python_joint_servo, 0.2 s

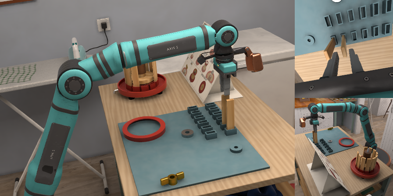R joints -3 20 66 0 94 -3, 856 43 178, 0 0 -100, -10 99 0, 26. Base. Camera 486 -1265 820, 5 90 -43, 99 -11 -11
arm.servo_j([-0.054, 0.354, 1.146, 0.002, 1.636, -0.047])
arm.gripper.move(0.026)
base.move(0.000, 0.000, 0.000)

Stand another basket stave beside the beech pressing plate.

arm.servo_j([-0.055, 0.348, 1.204, 0.001, 1.584, -0.046])
arm.gripper.move(0.023)
